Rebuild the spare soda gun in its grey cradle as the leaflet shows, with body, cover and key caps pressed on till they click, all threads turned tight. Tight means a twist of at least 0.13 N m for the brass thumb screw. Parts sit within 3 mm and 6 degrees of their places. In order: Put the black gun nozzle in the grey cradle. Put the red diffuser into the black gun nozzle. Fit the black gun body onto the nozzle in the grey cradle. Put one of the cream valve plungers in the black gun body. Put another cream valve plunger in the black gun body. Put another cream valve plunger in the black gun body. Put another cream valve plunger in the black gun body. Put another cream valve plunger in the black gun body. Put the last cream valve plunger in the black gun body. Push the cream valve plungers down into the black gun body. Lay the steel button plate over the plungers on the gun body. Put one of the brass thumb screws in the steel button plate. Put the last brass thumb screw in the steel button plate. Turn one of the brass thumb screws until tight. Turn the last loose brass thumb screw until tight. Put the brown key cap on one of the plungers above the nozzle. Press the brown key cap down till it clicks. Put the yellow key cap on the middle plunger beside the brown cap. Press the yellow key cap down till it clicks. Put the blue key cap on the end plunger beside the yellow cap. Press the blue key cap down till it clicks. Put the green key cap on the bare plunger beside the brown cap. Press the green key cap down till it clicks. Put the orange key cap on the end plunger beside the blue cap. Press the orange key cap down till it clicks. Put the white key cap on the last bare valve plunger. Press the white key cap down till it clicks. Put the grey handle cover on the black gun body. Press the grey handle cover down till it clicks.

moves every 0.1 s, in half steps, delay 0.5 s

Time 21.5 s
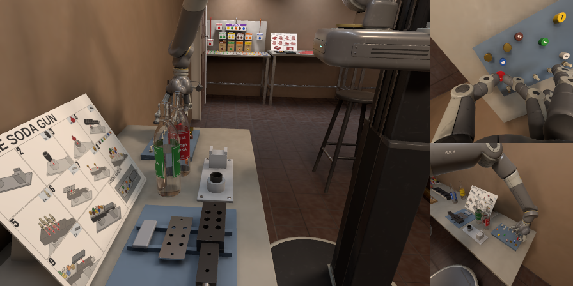C523 R463590539496600494447493416004t500485675i530606670m500512677r470607670e503452485

R575488423499498498500
R572492420499496498500e527452487
R569496417
R565498414500498500500
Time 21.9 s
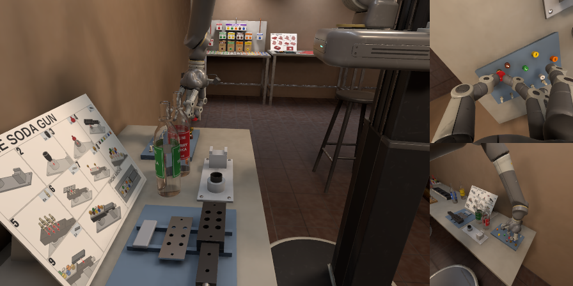C523 R478582526496600494448493415004t500485675i530598675m500512677r470598675e507433477

R558502412
R546504415499498498500
R536506423
R531506426498498499500e503494488
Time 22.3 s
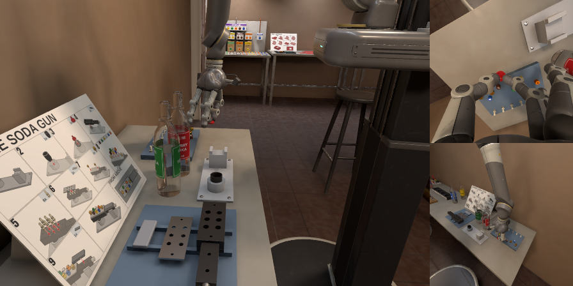C523 R497579506496600494450493414004t500485675i530596676m500512677r470596676e513421473

R526508422498496499500e491502450
R519510416e483508419
R510512405e487512407
R501514399500498500500e491514406
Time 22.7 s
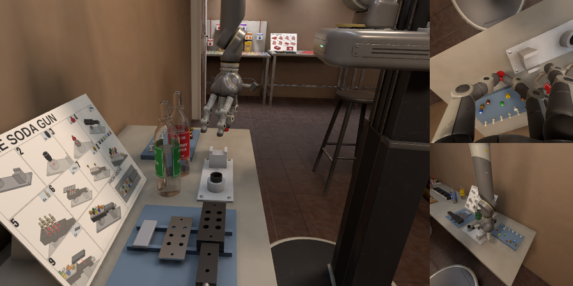C523 R509579488497600494451493413004t500485675i530596676m500512677r470596676e519414472

R490516395e496514418
R475516395498498499500
R463518402500498500500
R456516413
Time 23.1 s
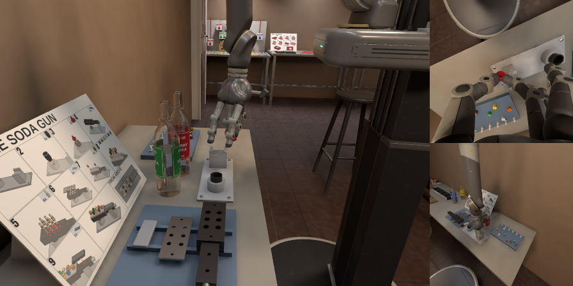C523 R514581469497600494453493412004t500485675i530596676m500512677r470596676e517414462

R457514430
R460514449
R471510471
R483506485
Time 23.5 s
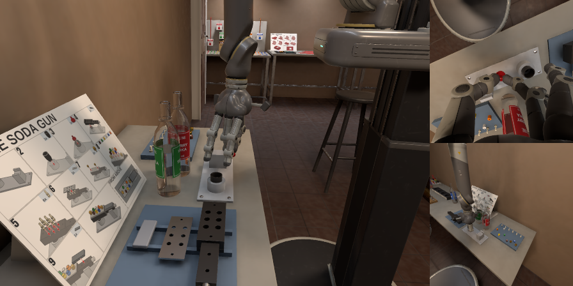C523 R510584446498600494454493411004t500485675i530596676m500512677r470596676e516417444

R496504493
R499502498
hold
R499500502
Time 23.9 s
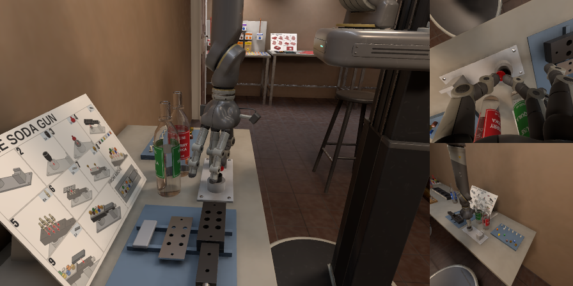C523 R501588432498600494454494411004t500485675i530596676m500512677r470596676e514420441

hold
hold
hold
R502504501496500501500
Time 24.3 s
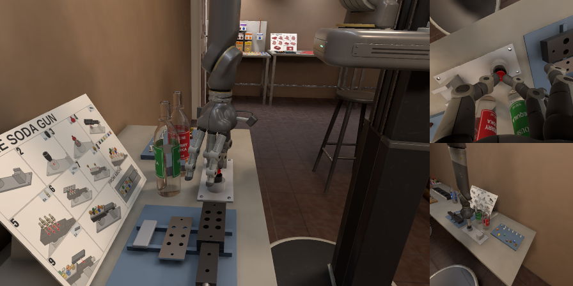C523 R500589431497600494454494411004t500485675i530596676m500512677r470596676e513422441

R503508503
R501508502498500501500
R500508500
R500506500
R500504500
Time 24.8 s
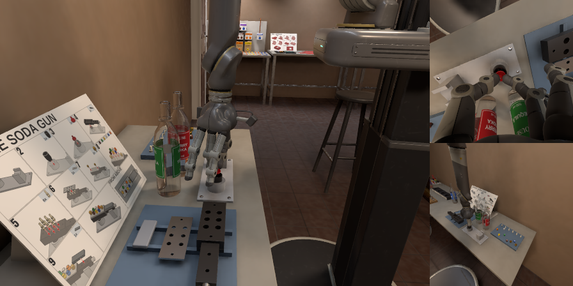C523 R500589431497600494454493411004t500485675i530596676m500512677r470596676e513422441

hold
R500502500
hold
hold
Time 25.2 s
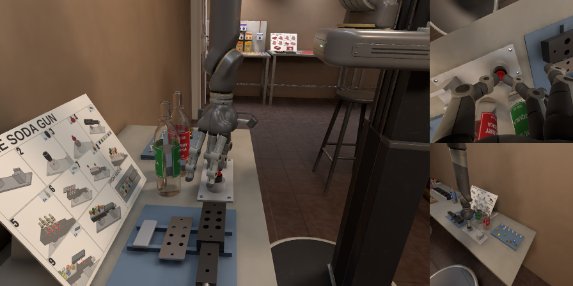C523 R500591431497600491454491411004t500485675i530596676m500512677r470596676e512423440

hold
R502498501t500504499m500494498
R500496500t500501500m500499500
R500496500t500499500m500501500
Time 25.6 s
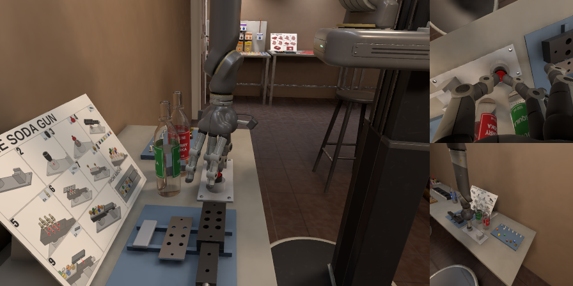C523 R500591431496600492454491412004t500485675i530596676m500512677r470596676e512424439

R500494500t500497500m500503500
R500488500t500496499m500503499
R500480500t500491500i500508496m500509500r500508496
R499468502t500483500i500516491m500517500r500518490
R499458502t500477501i500517490m500523501r500520488
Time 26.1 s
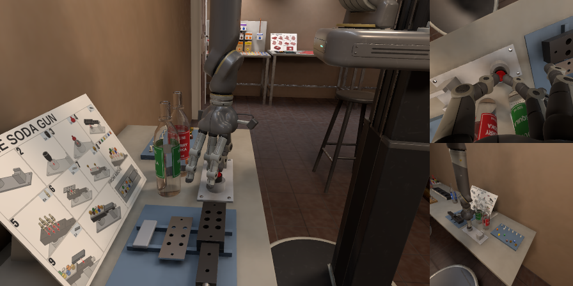C523 R500591431496600492454491411005t500484675i530596676m500513678r470596676e512424439

R500448500t500476500i500516490m500524500r500517488
R501444496t500483500i500512491r500512491
R501450482499504498500i500510492r500508494
R500462465501512498500i500507494r500504496
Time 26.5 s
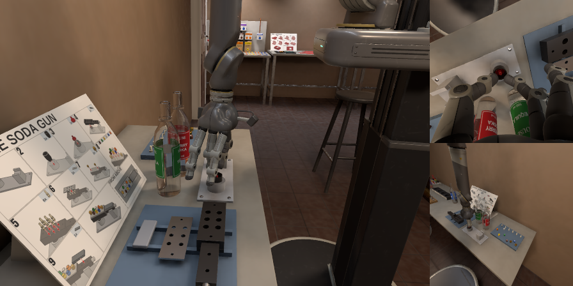C523 R500588431496600492454491412014t500480675i530597675m500517677r470597675e514421442

R496474453501522498500
R497480443501530498500r500502498
R498484448502534499500r500503497
R498484454502534501500r500503497
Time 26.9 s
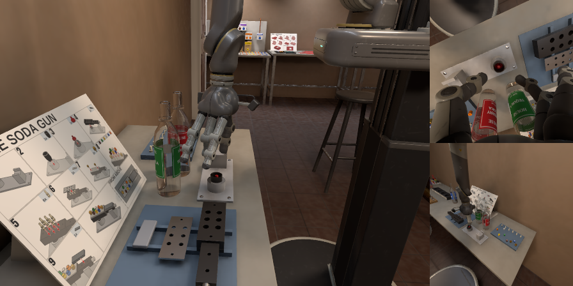C523 R500577431496600492454491411064t500456676i530617663m500543678r470620661e519412452

R498484454500534500500r500505496
R499486452501534498500r500503497
R496486453501534498500e512496472
R496484453502534499500r500505496e511496474
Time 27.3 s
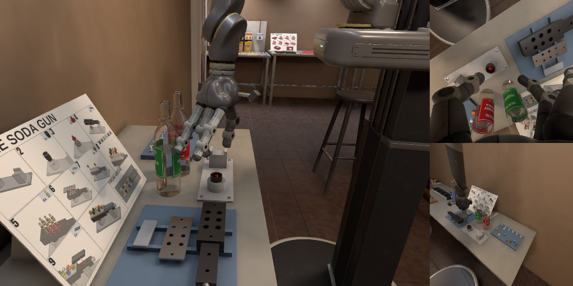C523 R500570421496600493441492420071t500452676i530624657m500546678r470620661e523408450

R498482454502534499500r500503497e514494473
R498482454501534498500e516494471
R498480456501534498500r500505496e516494473
R498480456501534498500r500505496
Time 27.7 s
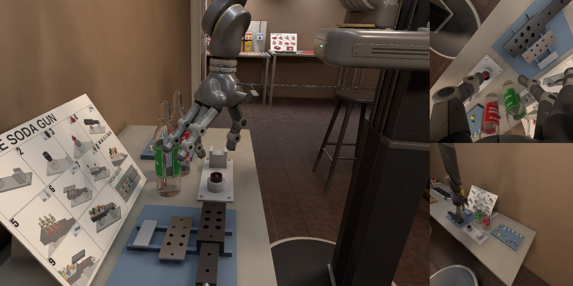C523 R499567412495600495423493436071t500452676i530624657m500546678r470621661e526406441

R498480456501534498500
R498480456501536498500r500503497
R496478453500534500500
R497478451500530500500
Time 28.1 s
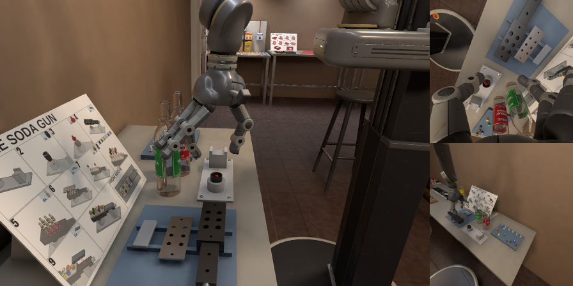C523 R499564401495600498409495459071t500452676i530624657m500546678r470620661e529405434

R497478449501520498500
R499482452501510498500
R499492466500504500500
R498502485
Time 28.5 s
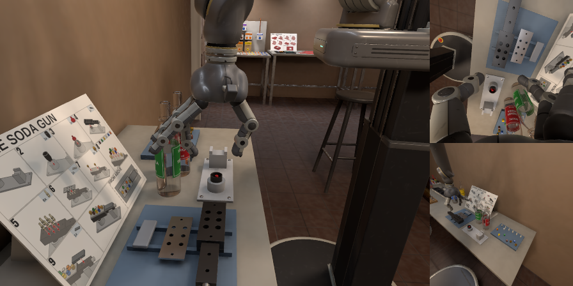C523 R498559390497600500401497489071t500452676i530624657m500546678r470624658e533404428

R499504496
hold
hold
hold
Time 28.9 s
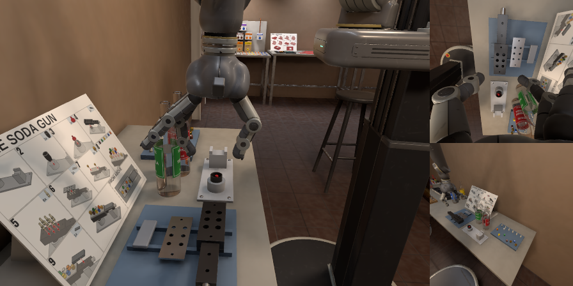C523 R498554379498600500400498505071t500452676i530624657m500546678r470625657e536404423

R500506500e499506504
R500518500e497518503
R500530500e499530502
R500542500e500540500
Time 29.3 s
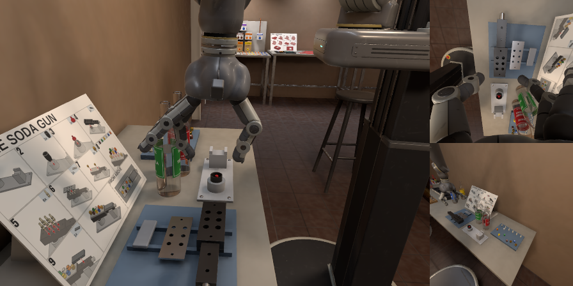C523 R497554377497600501400497506071t500452676i530624657m500546678r470625657e536405422

R500550500e497546497
R500548500e497544497
R500542500e500540500
R500538500e502538501
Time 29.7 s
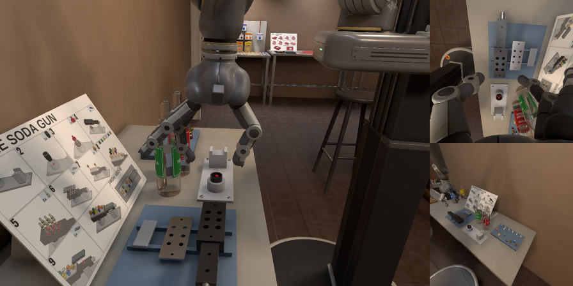C523 R498557377497600500400497506071t500452676i530624657m500546678r470625657e535407422

R500538500e502538501
R500540500e502538501
R499540502e501540502
R499540502e501540502
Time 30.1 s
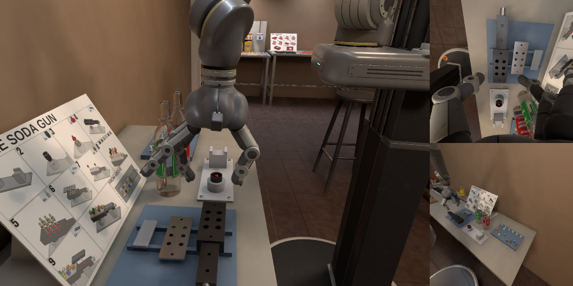C523 R497568377497600500400497506071t500452676i530624657m500546678r470625657e534417421

R500540500e499540502
R500542500e500540500
R500542500e500540500
R502538501e502538501
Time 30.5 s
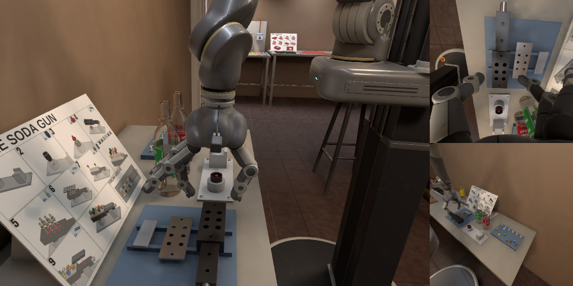C523 R497576377497600500400497506071t500452676i530624657m500546678r470625657e535426421

R502528501e505532505
R500516500e507522506
hold
hold
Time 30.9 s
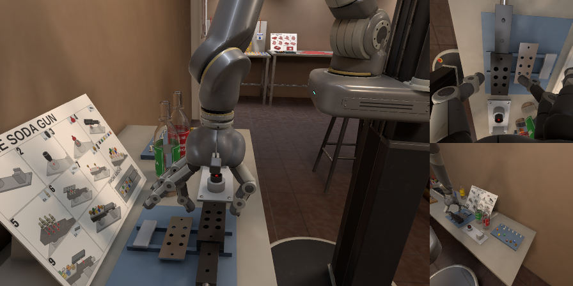C523 R497586377497600500400497506071t500452676i530624657m500546678r470625657e534435421

hold
hold
hold
R500516500t500505500m500495500
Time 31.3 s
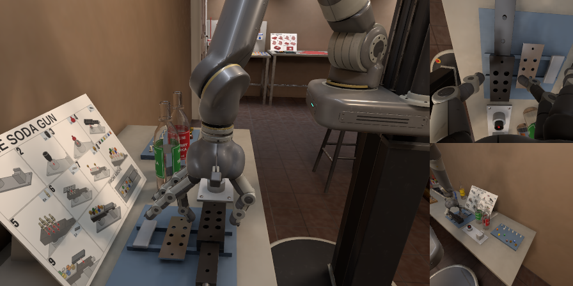C523 R498592377497600500400497506071t500452676i530624657m500546678r470625657e535442422

R498530499
R498532499t500505500m500495500
R499528502t500505500m500495500
R501518502t500505500m500495500
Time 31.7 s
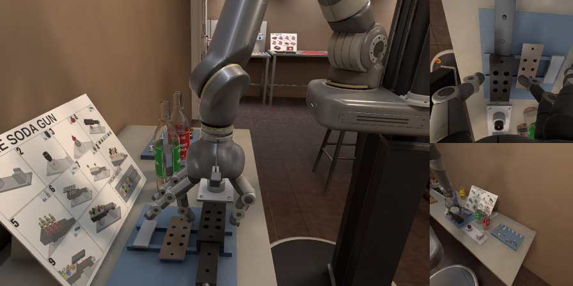C523 R497592377497600500400497506071t500452676i530624657m500546678r470625657e535442422

R500512500t500505500m500495500
R500508500t500505500m500495500
Rt500501500m500495500
Rt500505499i500500501m500491498r500499501
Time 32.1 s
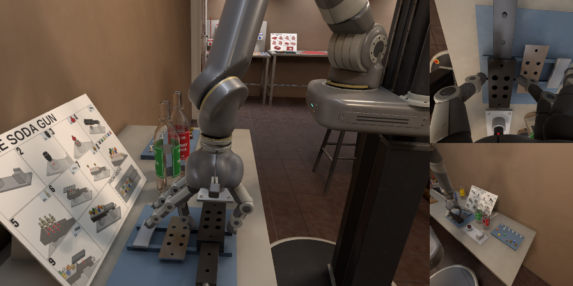C523 R497597377498600500400497506062t500456676i530624657m500541678r470625657e533446420

Rt500518496i500495505m500473492r500494506
Rt500530491i500493506m500457483r500493506
Rt500533489i500491508m500454480r500493506
Rt500533488i500492507m500452479r500492506
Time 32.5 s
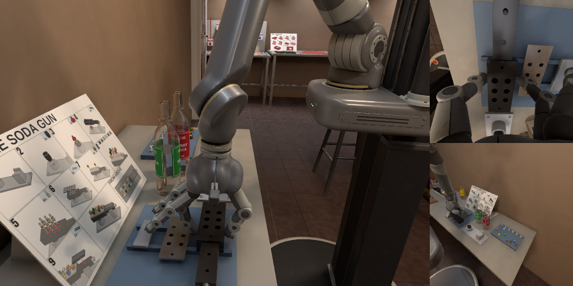C523 R497600377497600500400497506053t500460676i530624657m500537678r470625657e532447419

R500500500i500492506r500492506
Ri500493505r500492506
R500494500r500492505
R500488500t500532489r500492505
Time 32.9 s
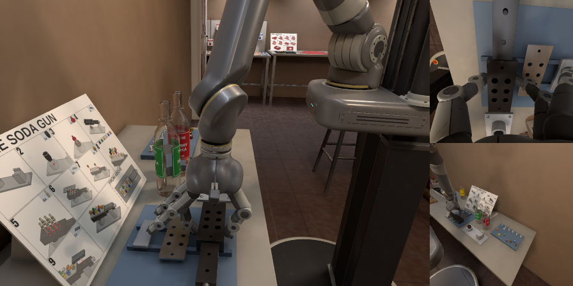C523 R497600377497600500400497506049t500462676i530621661m500535678r470620661e532447419

R500482500
R501478502i500502499r500494503
R513476512498504499500
R527476524500512500500
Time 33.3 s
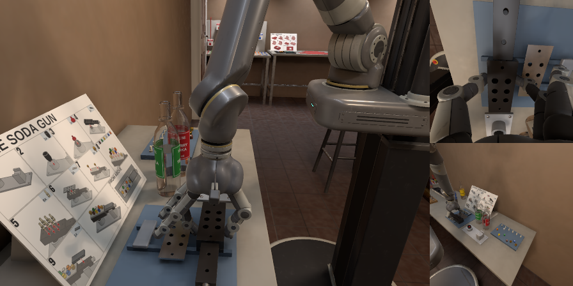C523 R497600377497600500400497506049t500463675i530608670m500535677r470610668e532448418

R537476537500532500500r500496502
R545478546500550500500
R543480545500560500500
R537482539500564500500r500497501
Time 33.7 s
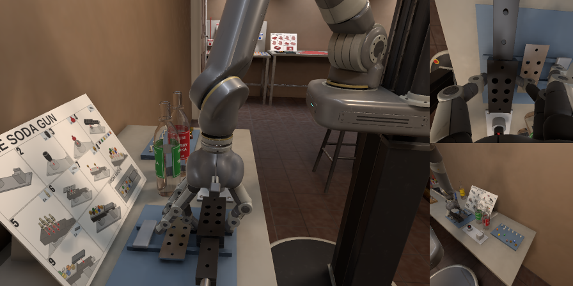C523 R497597377497600500400497506049t500463675i530606672m500535677r470603673e533445420

R532482536501566498500
R529482537501568498500
R527482539501568498500
R527480539500566500500
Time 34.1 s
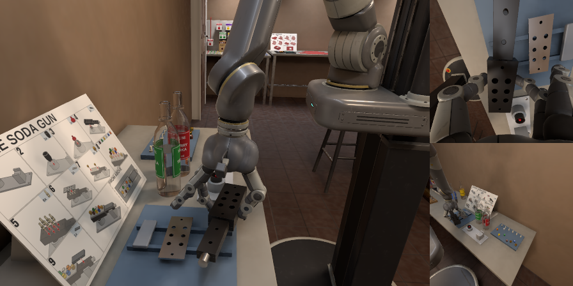C523 R506591386497600501406497535049t500463675i530608670m500535677r470598675e541438423

R522480539502566501500
R520480541502566499500
R515480544501566498500
R512478545500566500500
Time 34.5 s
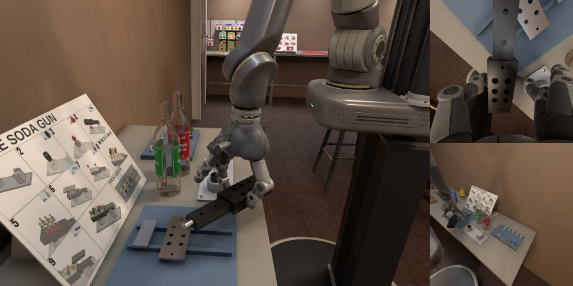C523 R513587394498600502437498577049t500463675i530608670m500535677r470595676e549432424

R508478546500566500500
R504482547500566500500
R497486549501566498500
R491486547501566498500
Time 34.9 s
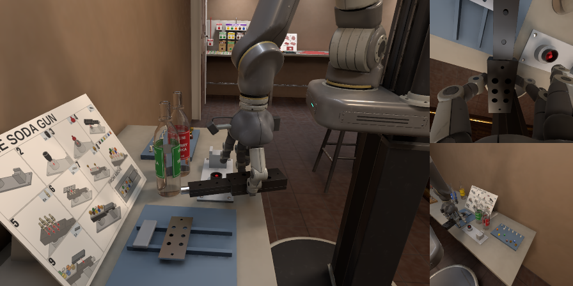C523 R518584402500600502477497597049t500463675i530608670m500535677r470595676e557427426

R487490548502566501500
R483492547502566501500
R477496544500566500500
R474500542500566500500e482504505
